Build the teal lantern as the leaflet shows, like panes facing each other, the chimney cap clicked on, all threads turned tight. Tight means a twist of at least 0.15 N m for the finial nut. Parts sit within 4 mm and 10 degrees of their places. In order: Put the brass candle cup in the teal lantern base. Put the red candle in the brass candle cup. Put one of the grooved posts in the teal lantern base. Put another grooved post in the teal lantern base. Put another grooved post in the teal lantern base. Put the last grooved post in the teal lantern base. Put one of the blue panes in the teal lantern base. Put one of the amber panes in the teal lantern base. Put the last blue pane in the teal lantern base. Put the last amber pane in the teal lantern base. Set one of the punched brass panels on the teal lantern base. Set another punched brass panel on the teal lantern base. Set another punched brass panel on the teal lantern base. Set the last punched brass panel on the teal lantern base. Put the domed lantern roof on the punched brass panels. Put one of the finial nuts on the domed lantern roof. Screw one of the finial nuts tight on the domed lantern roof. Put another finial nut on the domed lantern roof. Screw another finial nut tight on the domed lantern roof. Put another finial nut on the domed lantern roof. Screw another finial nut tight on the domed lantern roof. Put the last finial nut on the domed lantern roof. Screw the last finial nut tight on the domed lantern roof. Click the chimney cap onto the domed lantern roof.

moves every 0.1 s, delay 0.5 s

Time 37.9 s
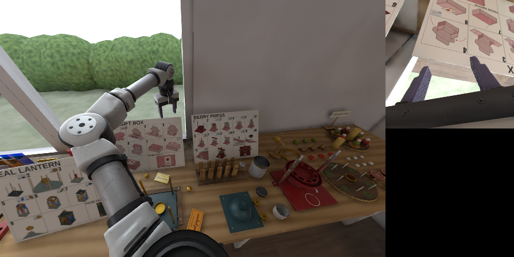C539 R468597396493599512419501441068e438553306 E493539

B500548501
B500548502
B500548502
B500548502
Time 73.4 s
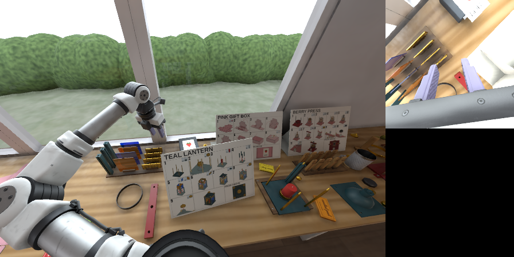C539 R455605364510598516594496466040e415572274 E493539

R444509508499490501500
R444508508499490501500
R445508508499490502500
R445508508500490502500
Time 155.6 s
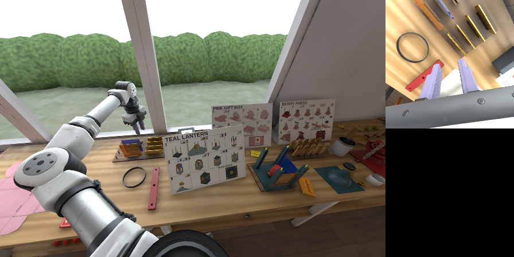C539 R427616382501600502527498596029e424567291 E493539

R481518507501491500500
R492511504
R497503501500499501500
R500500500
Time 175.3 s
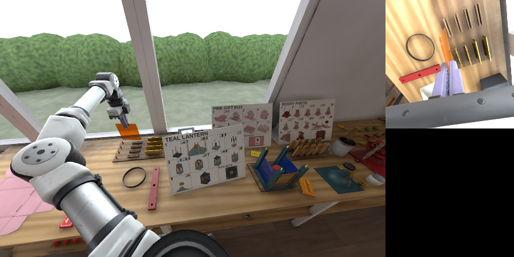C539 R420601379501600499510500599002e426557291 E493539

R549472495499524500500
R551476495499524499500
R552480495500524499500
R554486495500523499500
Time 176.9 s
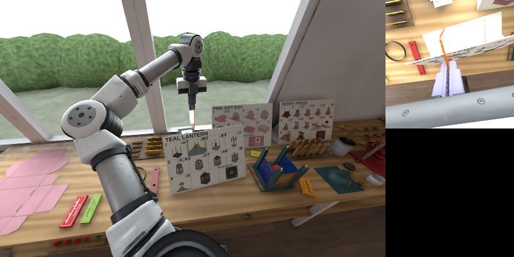C539 R506574372500600498599500511002e451545311 E493539

R556499494501522500500
R556499494500522500500
R556500495500523499500
R556501495500523499500
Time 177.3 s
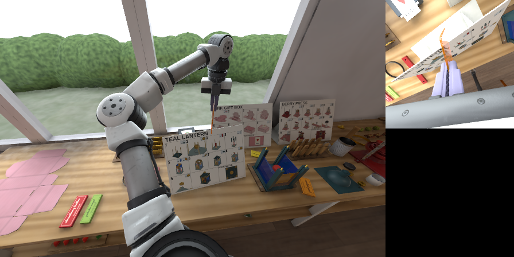C539 R527574370500600497598499482002e461545318 E493539

R556503495501523499500
R555508495501523499500
R554513495501524499500
R552518495501524500500
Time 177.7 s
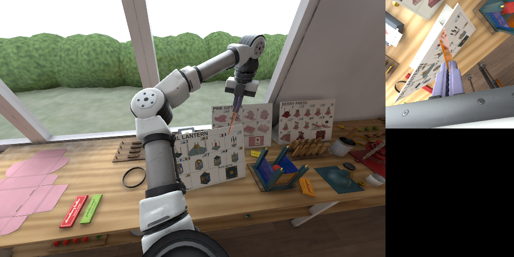C539 R553574368499600497585499447002e483545326 E493539

R551521495501523500500
R550525495500523500500
R548528496500523499500
R543531496501521499500
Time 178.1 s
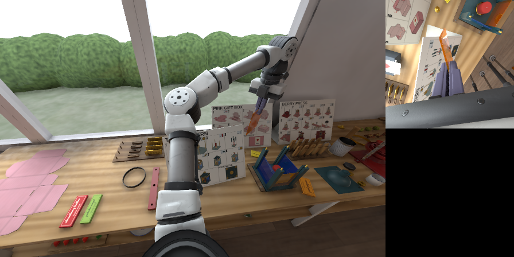C539 R576576366500600498563499422002e503547329 E493539

R536532497501518499500
R522529498501511500500
R509524500
R501514500
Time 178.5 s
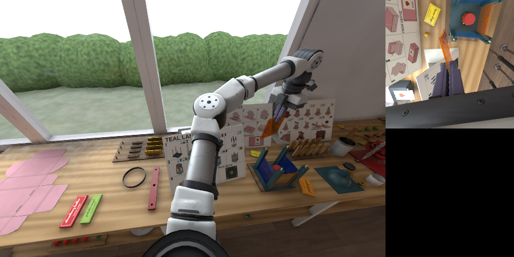C539 R598586364499600498533498405002e522552328 E493539

hold
hold
hold
R500503500
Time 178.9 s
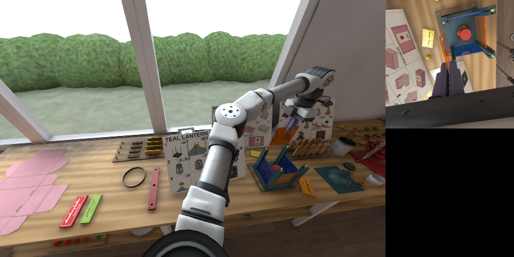C539 R610597363499600499512499401002e530557327 E493539

R500506500
R500508500
R500507500
hold
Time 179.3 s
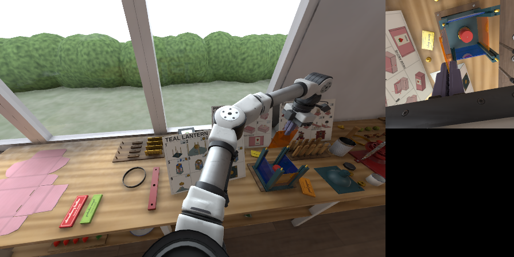C539 R610601363499600499512499401002e529559328 E493539

hold
hold
R500507501
R501515501
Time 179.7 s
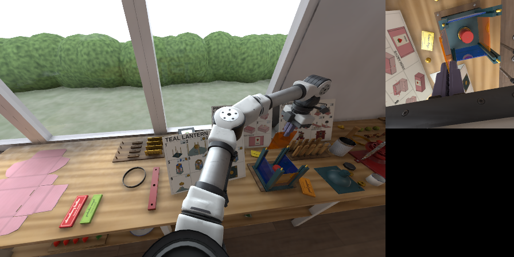C539 R610603363499600499512500401002e529561328 E493539

R501524501
R500528501
R500535500
R500539500
R500541500e496523504
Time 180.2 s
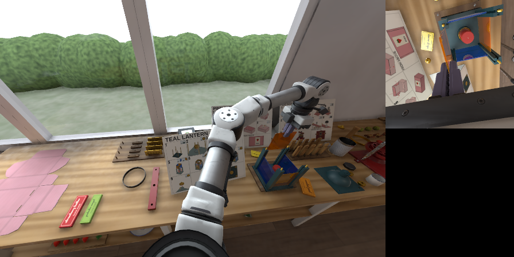C539 R610606363499600499512499401002e529562329 E493539

R500540501e497524503
R500537501
R500533501
R500524500
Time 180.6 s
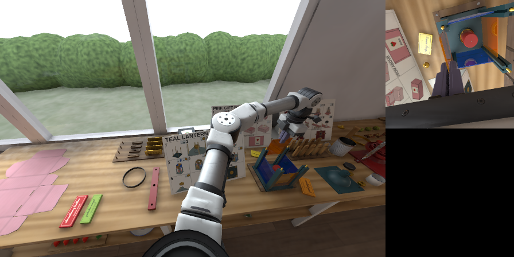C539 R611619363499600499512499401002e527569331 E493539

R500517500
R500512501
R500509501
R500505501
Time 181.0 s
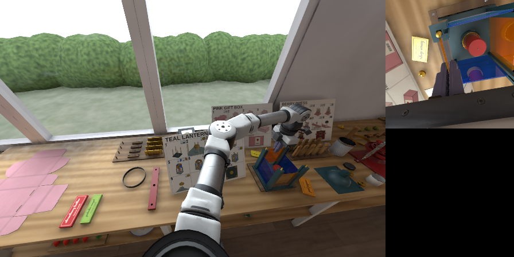C539 R611633363499600499512499401002e527576331 E493539

hold
hold
R500501500500499500516
hold
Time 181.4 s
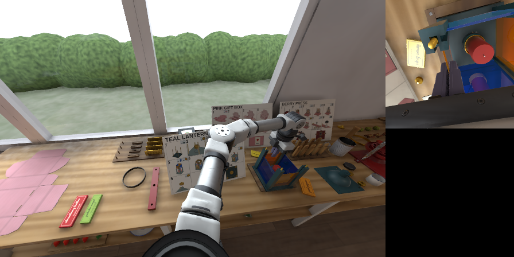C539 R611642363499600499512499401002e527580332 E493539

R500501501500500500500
hold
hold
R500500499
hold
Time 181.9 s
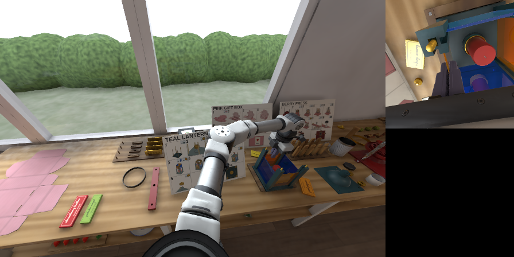C539 R611643363499600499512499401002e527581332 E493539

hold
hold
R500488500
R500474500
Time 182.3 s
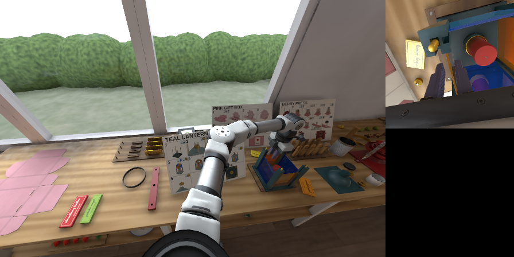C539 R610643363499600499512499401018e527581331 E493539

R500458500
R499450500
R495445500
R488446502500500500508
R476451506
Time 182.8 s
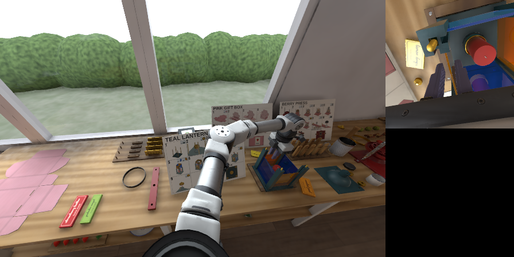C539 R610640363500600499512499401018e527578331 E493539

R465459509
R455469512
R449478513
R446484514
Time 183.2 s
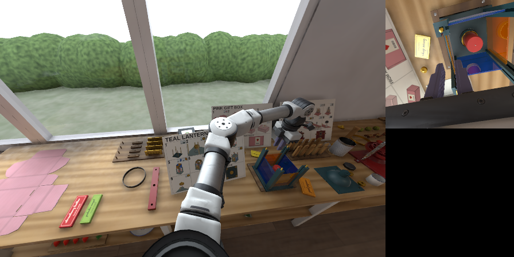C539 R610622363500600499512499401018e526570331 E493539

R445487514
R445490514
R445493515
R445496515
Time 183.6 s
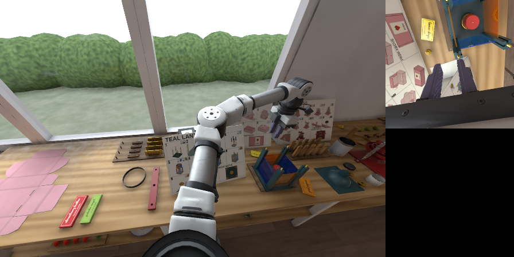C539 R594603367500600500512500401026e510560333 E493539

R444498515e458492491
R444500514e459492489
R444500514
R444501514
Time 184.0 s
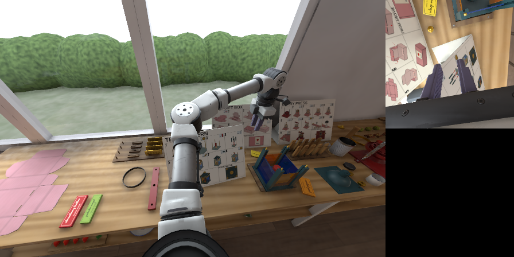C539 R574598372500600499512499401026e495559333 E493539

R444502515
R444502515
R444503515
R444505514
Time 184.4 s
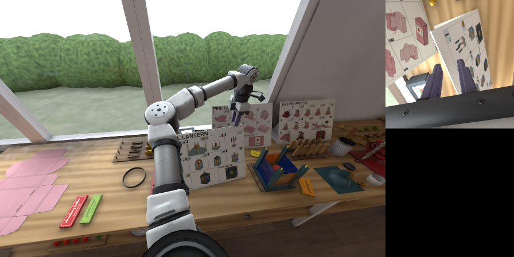C539 R547597379500600499512499401026e473557328 E493539

R444506514
R444507515
R445508515
R445508514
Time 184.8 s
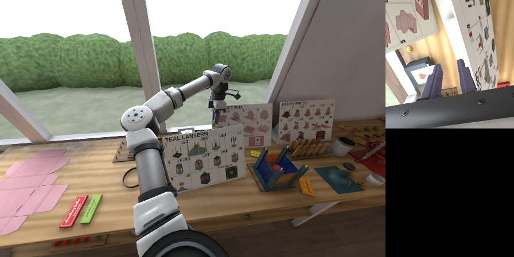C539 R524598385500600499512499401026e460558323 E493539

R445508514
R444507514
R444507514
R444508514
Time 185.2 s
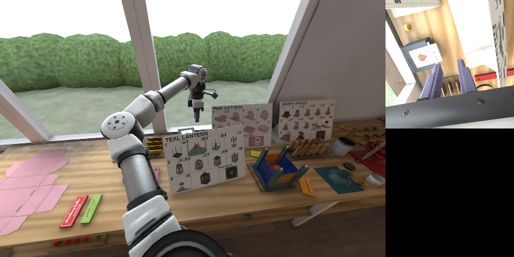C539 R501601391501600499512499401026e450561318 E493539

R445508514
R446508514
R450507513
R460505510
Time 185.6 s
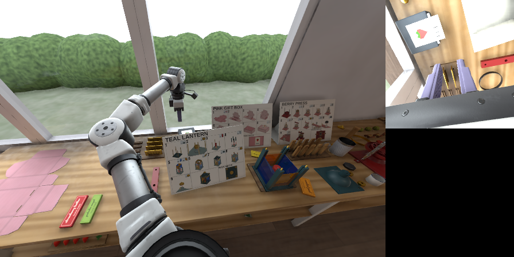C539 R478604396501600499512499401026e445563314 E493539

R472503507
R486501504
hold
R500500501500501500500
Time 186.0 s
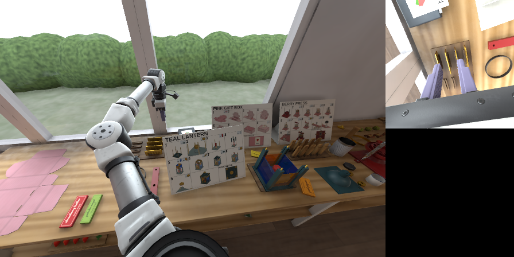C539 R455607402501600499512499401026e445564315 E493539

R501500500
hold
hold
B501501500
